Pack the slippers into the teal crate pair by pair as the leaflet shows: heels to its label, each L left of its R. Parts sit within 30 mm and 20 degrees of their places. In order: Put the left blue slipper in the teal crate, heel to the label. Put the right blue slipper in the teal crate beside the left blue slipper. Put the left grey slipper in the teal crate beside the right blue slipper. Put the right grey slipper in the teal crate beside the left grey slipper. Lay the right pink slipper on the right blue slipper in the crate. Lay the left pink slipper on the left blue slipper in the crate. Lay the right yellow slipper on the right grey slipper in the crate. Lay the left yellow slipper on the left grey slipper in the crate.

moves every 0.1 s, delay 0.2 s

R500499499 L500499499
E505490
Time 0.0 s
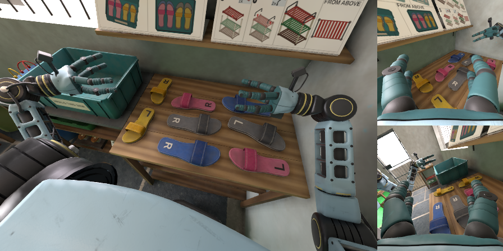C556 R538572331407507536536538586112t519434631i519566631m481566631r481434631e584601242 L431568351587507549549507413112t519566631i519434631m481434631r481566631e414608270 E524556

E518465
R501500498 L501499498 E533436
E542418
E540422
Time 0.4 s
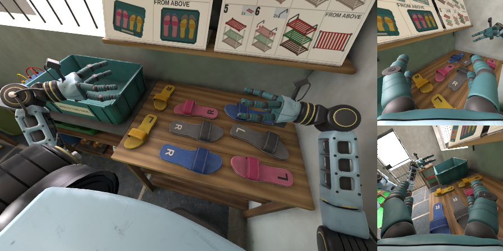C552 R542573328408507539539538584112t519434631i519566631m481566631r481434631e584602238 L435569352588507546546507411112t519566631i519434631m481434631r481566631e415609271 E527551

E527447
hold
hold
hold
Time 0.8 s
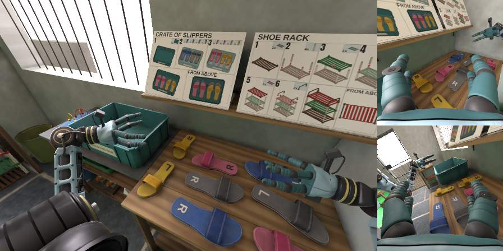C534 R556579316415507553551538577112t519434631i519566631m481566631r481434631e584608220 L454575356594507532532507405112t519566631i519434631m481434631r481566631e422615279 E535534

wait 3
E498500
E481508
E452522
E419538
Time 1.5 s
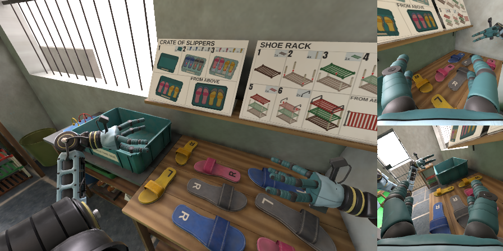C533 R557580315416507554552538577112t519434631i519566631m481566631r481434631e584609219 L455576356595507531531507405112t519566631i519434631m481434631r481566631e423616280 E536533

E395550
E389552
E404546
E436531
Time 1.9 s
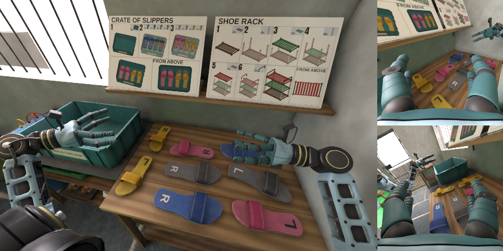C541 R531577330404507528529538588112t519434631i519566631m481566631r481434631e583606245 L422573342583507556556507417112t519566631i519434631m481434631r481566631e412613259 E520540

hold
hold
hold
hold
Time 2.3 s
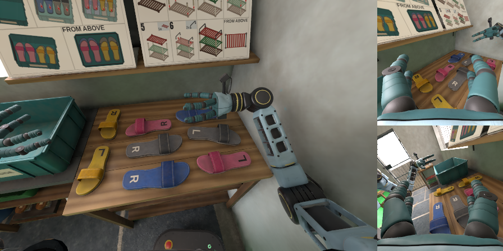C549 R497574338400507497500538593112t519434631i519566631m481566631r481434631e574603274 L390570314561507579579507439112t519566631i519434631m481434631r481566631e407610233 E502549

hold
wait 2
B499505503
B498516510
B496529517
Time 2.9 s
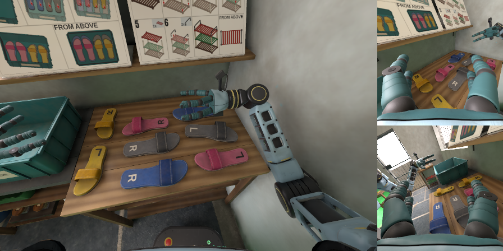C550 R495574338400507494497538593112t519434631i519566631m481566631r481434631e572603276 L388570312558507581581507441112t519566631i519434631m481434631r481566631e407610230 E500550

B494541524
B492550529
B491555533
B491557534
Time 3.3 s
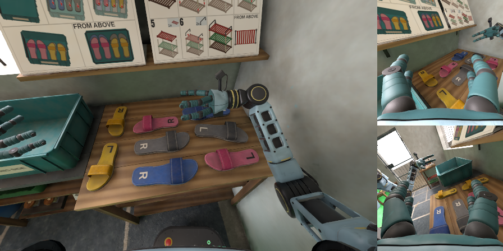C550 R494574338400507494497538593112t519434631i519566631m481566631r481434631e571603275 L387569311558507581581507441112t519566631i519434631m481434631r481566631e405610230 E500550

B491555533
B492550530
B493542525
B495532519
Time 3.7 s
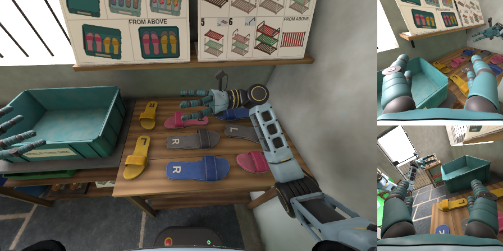C550 R495574338400507494497538593112t519434631i519566631m481566631r481434631e569603276 L388570312558507581581507441112t519566631i519434631m481434631r481566631e404610229 E500550

B497519511
hold
hold
hold
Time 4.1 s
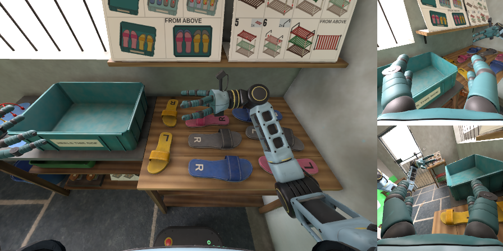C550 R496574338400507494497538593112t519434631i519566631m481566631r481434631e574603276 L389570312559507581580507441112t519566631i519434631m481434631r481566631e409610231 E500550

hold
hold
hold
hold
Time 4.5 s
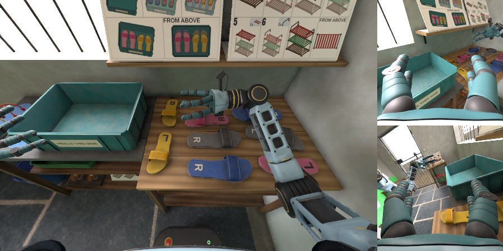C550 R495574338400507494497538593112t519434631i519566631m481566631r481434631e572603276 L388570312558507581581507441112t519566631i519434631m481434631r481566631e406610230 E500550

hold
R513505505499503492500t500505500i500495500m500495500r500505500 L509503507492500506500
R524510512498506483500 L516508515484500512500
R537516520497511474500t500505500 L526514524476500519500
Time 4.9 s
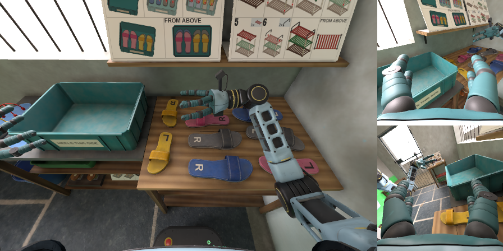C550 R495574338400507494497538593112t519434631i519566631m481566631r481434631e572603276 L388570312558507581581507441112t519566631i519434631m481434631r481566631e407610230 E500550

R546520524496514470500t500504500i500496500m500496500r500504500 L534518530471501523500
R551522527496518468500t500504500i500496500m500496500r500504500 L540523533469502524500
R552524528497521469500t500501500i500499500m500499500r500501500 L543526533470502523500
R553525528498523471500t500508501i500488502m500488502r500512502 L546530530474502521500
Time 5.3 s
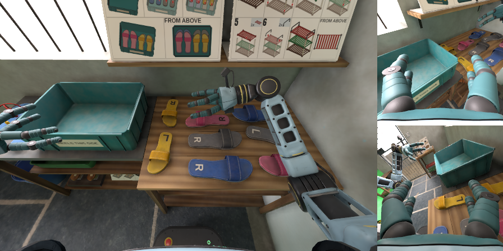C550 R505579344405532504517539590104t519440631i519560631m481560631r481440631e581597278 L395575319555537575579507439112t519566631i519434631m481434631r481566631e398604229 E500550

R554526528498524474500t500501500i500498500m500498500r500502500 L547532526478503518500
R555527528498526477500t500508501i500488502m500488502r500512502 L542530519485503512500
R556528528499527481500t500498499i500503499m500503499r500497499 L534526512490503507500
R557530528499527486500 L521516506
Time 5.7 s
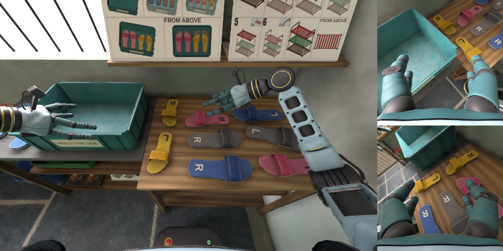C550 R524589354426563524552531580091t519446632i519553633m481553633r481447633e592590279 L411586330543571555575506434112t519566631i519434631m481434631r481566631e382589237 E500550

R558531527498527490500t500496499 L511507502
R560531527496527494500i500503499m500503499r500497499 L504502499500500500500
R561531527494527497500 L501500499
R560530527491526496500
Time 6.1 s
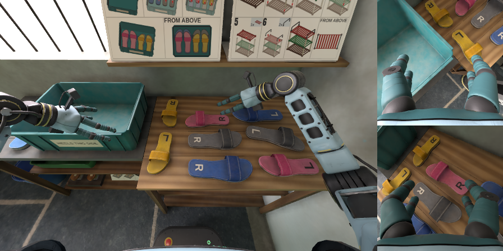C550 R544600365449575542579521558094t519445631i519555632m481555632r481445632e597588275 L419593333540579547573504431112t519566631i519434631m481434631r481566631e379584241 E500550

R559529527488525492500
R557526526486525487500
R554523524485524483500
R545519519487520482500
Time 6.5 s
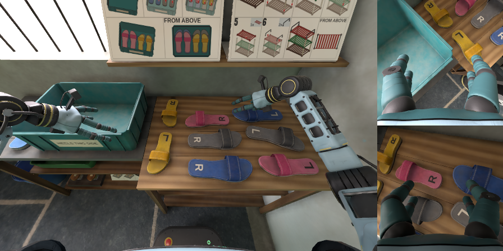C550 R563609373465581547592521533096t519444631i519556631m481556631r481444631e597586277 L420593333540579548573505432112t519566631i519434631m481434631r481566631e379584241 E500550

R534513513489515484500
R520507507493509489500
hold
hold
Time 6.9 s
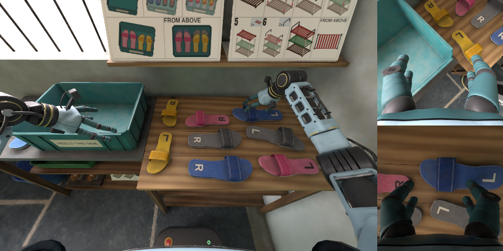C550 R583618382494593537600505503096t519444631i519556631m481556631r481444631e592579286 L420593333540579548573505432112t519566631i519434631m481434631r481566631e379584241 E500550

R500500499
hold
hold
hold
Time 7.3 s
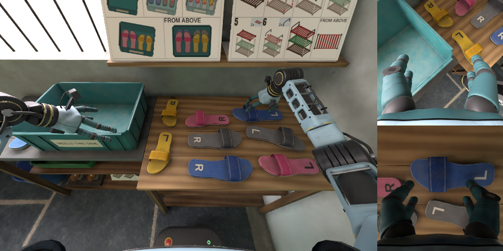C550 R585619383500594534600500499096t519444631i519556631m481556631r481444631e590578288 L420593333540578548573505432112t519566631i519434631m481434631r481566631e379584241 E500550

hold
R500499498 L501498498
hold
R500499498
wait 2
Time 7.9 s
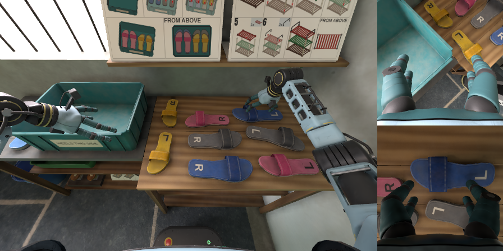C550 R585619382500594534600500499096t519444631i519556631m481556631r481444631e590578288 L420593333540579548573505432112t519566631i519434631m481434631r481566631e379584241 E500550

R499519502t500512500i500489500m500489500r500511500 L500500499
R498537504
R497544505t500512500i500489500m500489500r500511500
R498537504501500500500t500512500i500489500m500489500r500511500
R499523502t500512500i500489500m500489500r500511500
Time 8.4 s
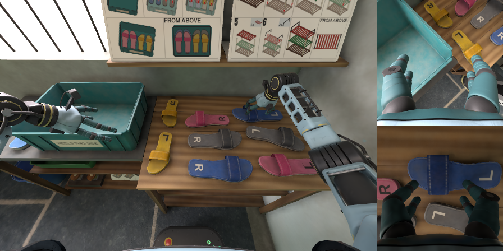C550 R585626384500594534600500499078t519454631i519548631m481548631r481452631e589579288 L420593333540579548573505432112t519566631i519434631m481434631r481566631e379584241 E500550

Rt500512500i500489500m500489500r500511500
Rt500512500i500489500m500489500r500511500
R500500499t500499500i500488500m500488500r500512500
Rt500501499i500498499m500498499r500502499
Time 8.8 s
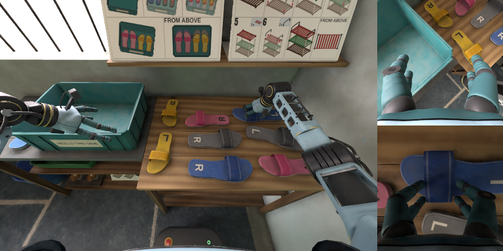C550 R584634385500594534600500499054t519466631i519536632m481536632r481464632e586581289 L420593333540578548573505432112t519566631i519434631m481434631r481566631e379584241 E500550

Rt500506498i500493498m500493498r500506498
Rt500512497i500485496m500486496r500514496
Rt500512498i500482496m500482496r500518496
hold
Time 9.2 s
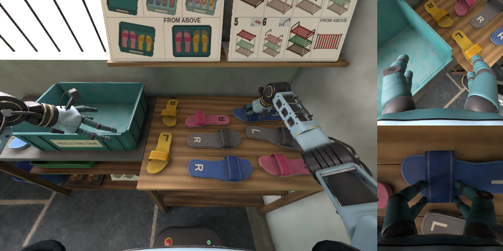C550 R584634385500594534600500499048t519468631i519532631m481532631r481468631e586581289 L420593333540579548573505432112t519566631i519434631m481434631r481566631e379584241 E500550

Rr500515497
hold
R500498499
hold
R500498499
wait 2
R500491496501494498500
R499484493501487495500
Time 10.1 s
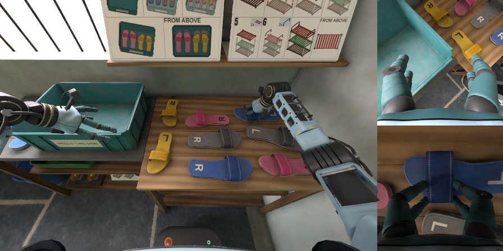C550 R584634385500594534600500499043t519471630i519530631m481530631r481471630e586581289 L420593333540579548573505432112t519566631i519434631m481434631r481566631e379584241 E500550

R497478489501477491500
R494475487501469489500e518495491
R491474485500464488500
R489474485499461488500
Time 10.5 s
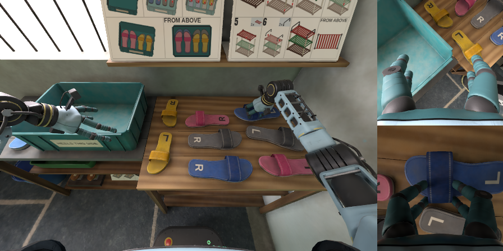C550 R584630383501594535599495512042t519471630i519529631m481529631r481472630e588581287 L420593333540579548573505432112t519566631i519434631m481434631r481566631e379584241 E500550

R488474485499461488500
R487474485499460489500
R488474485499460489500
R488474485499460490500
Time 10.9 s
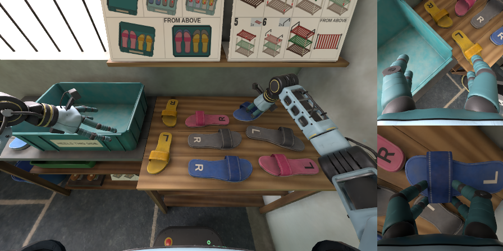C550 R580621378499594535582481553041t519472630i519528631m481528631r481472630e594579284 L420593333540579547573504432112t519566631i519434631m481434631r481566631e379584241 E500550

R488473484499460490500
R488472484499460491500
R488471483500460491500
R488470483501461492500
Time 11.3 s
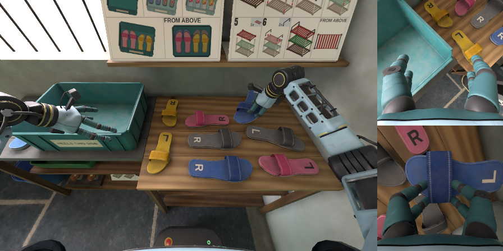C550 R576614374495594533551474582040t519472630i519528631m481528630r481473630e598576283 L420593333540579548573505432112t519566631i519434631m481434631r481566631e379584241 E500550

R488470482501460493500
R488469481501460493500
R489468481502460494500e508485499
R489467480502460495500 Le502503502
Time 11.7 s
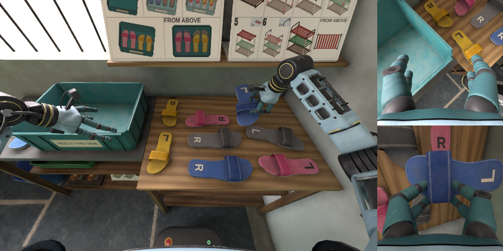C550 R571603368490595529499470596039t519472630i519527631m481527630r481473630e601573282 L420593333540579548573505432112t519566631i519434631m481434631r481566631e379584241 E500550

R490465479503460495500
R490464478503460496500
R491463478504461497500
R492463478504462498500
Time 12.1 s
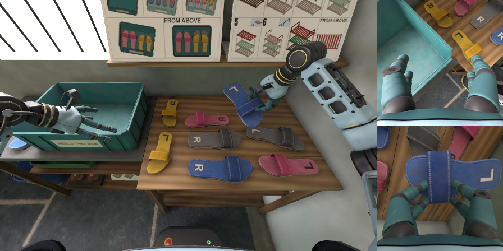C550 R567592361484595526453470583038t519473630i519527630m481527630r481473630e604568281 L420593333540578548573505432112t519566631i519434631m481434631r481566631e379585241 E500550

R493467480504467498500
R495473483504474499500t500507498i500489497m500488497r500510498
R497483489503484500500
hold
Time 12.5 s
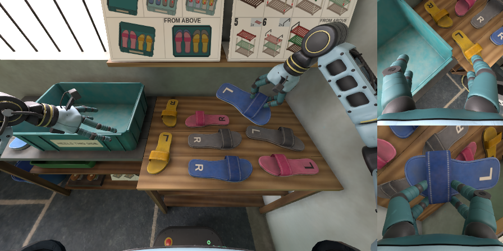C550 R564580354478595522420469552038t518473630i519526630m481527630r481474630e606564281 L420593333540578548573505432112t519566631i519434631m481434631r481566631e379585241 E500550

R500496498
hold
hold
hold
